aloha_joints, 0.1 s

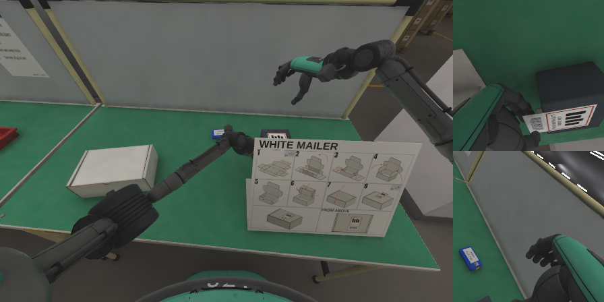R joints 52 48 -35 98 68 -56 -4, 598 -185 298, 28 19 -94, 77 54 34, 68, tips 15 5 124, 21 88 125, 4 89 125, -12 89 122, -28 91 109. L joints 45 0 -54 61 64 -50 152, 539 -193 82, 38 -92 -10, 23 -2 97, 21, tips 15 -30 124, 21 -65 125, 4 -67 125, -12 -65 121, -28 -67 109. Torso joints 323. Base. Head 0 46. Camera 103 0 577, 66 0 -75, 0 -100 0
[0.779, 0.006, -0.945, 1.070, 1.110, -0.868, 2.657, 0.22, 0.015, -0.030, 0.124, 0.021, -0.065, 0.125, 0.004, -0.067, 0.125, -0.012, -0.065, 0.121, -0.028, -0.067, 0.109, 0.902, 0.846, -0.608, 1.713, 1.193, -0.983, -0.068, 0.71, 0.015, 0.005, 0.124, 0.021, 0.088, 0.125, 0.004, 0.089, 0.125, -0.012, 0.089, 0.122, -0.028, 0.091, 0.109, 0.323, 0.000, 0.000, 0.000, 0.001, 0.799]

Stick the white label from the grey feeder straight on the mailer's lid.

[0.806, -0.013, -0.970, 1.026, 1.132, -0.849, 2.655, 0.19, 0.016, -0.034, 0.123, 0.021, -0.062, 0.125, 0.004, -0.066, 0.125, -0.012, -0.065, 0.122, -0.028, -0.067, 0.109, 0.904, 0.846, -0.608, 1.714, 1.193, -0.985, -0.067, 0.71, 0.015, 0.005, 0.124, 0.021, 0.088, 0.125, 0.004, 0.088, 0.125, -0.012, 0.089, 0.122, -0.028, 0.091, 0.109, 0.323, 0.000, 0.000, 0.000, 0.003, 0.799]
